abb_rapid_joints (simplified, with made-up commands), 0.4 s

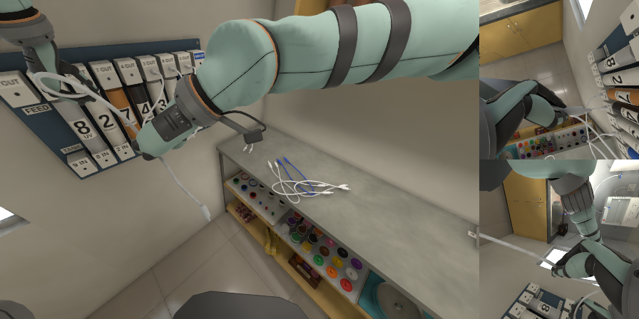R joints 123 41 -81 110 -53 32 98, 295 164 1329, 45 56 -70, -79 61 -2, 0, tips 10 39 104, 14 45 106, 5 39 53. L joints 113 91 -74 102 -124 134 -28, 432 360 1379, 76 -8 -64, 60 -28 75, 0, tips 10 -32 103, 16 -48 105, 4 -42 104. Torso joints 363. Base. Head 4 40. Camera 92 8 1501, 75 5 -66, 7 -100 0
T_ROB_R: MoveAbsJ [122.7,40.8,-80.7,109.6,-52.7,31.7,97.7], v10, fine, tool0;
T_ROB_R: g_MoveTo 0.0;
T_ROB_R: Set_thumb [9.8,39.4,104.4];
T_ROB_R: Set_index [13.9,44.6,105.8];
T_ROB_R: Set_middle [5.4,38.5,52.7];
T_ROB_L: MoveAbsJ [113.0,90.5,-74.3,101.6,-123.8,134.3,-28.2], v10, fine, tool0;
T_ROB_L: g_MoveTo 0.0;
T_ROB_L: Set_thumb [10.5,-32.1,103.2];
T_ROB_L: Set_index [16.3,-47.6,105.3];
T_ROB_L: Set_middle [4.2,-41.6,103.7];
Set_torso [362.8];
Set_base [0.0,0.0,0.0];
Set_head [3.9,40.1];

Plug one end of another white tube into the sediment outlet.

T_ROB_R: MoveAbsJ [121.8,39.0,-82.3,109.7,-53.8,25.9,99.6], v50, fine, tool0;
T_ROB_R: Set_thumb [16.7,68.2,89.6];
T_ROB_R: Set_index [19.9,15.2,89.8];
T_ROB_R: Set_middle [5.4,37.8,52.7];
T_ROB_L: MoveAbsJ [117.2,90.1,-77.6,100.4,-133.5,136.5,-29.5], v100, fine, tool0;
T_ROB_L: Set_thumb [14.3,-46.6,97.5];
T_ROB_L: Set_index [17.0,-36.5,100.7];
T_ROB_L: Set_middle [4.2,-39.2,102.6];
Set_base [0.0,0.1,0.0];
Set_head [3.8,40.1];
